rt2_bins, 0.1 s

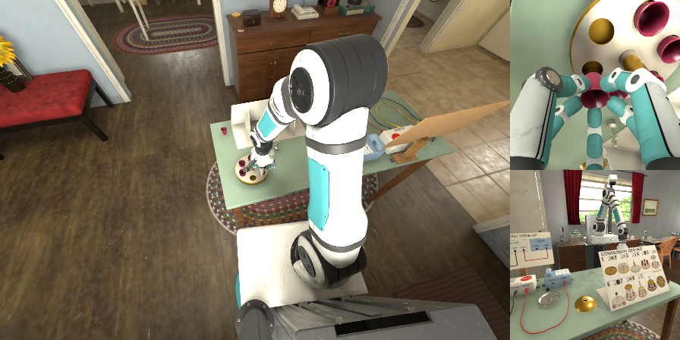R 490 86 93, 14 -6 -99, 96 -22 15, 30, tips 0 -23 146, 22 -7 146, 13 19 146, -14 18 146, -22 -7 146. Base. Camera 10 180 837, 52 -6 -85, -12 -99 0

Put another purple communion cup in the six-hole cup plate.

0 128 128 121 128 128 128 231 128 128 128 128 128 128 128 128 128 128 128 128 128 128 128 128 128 128
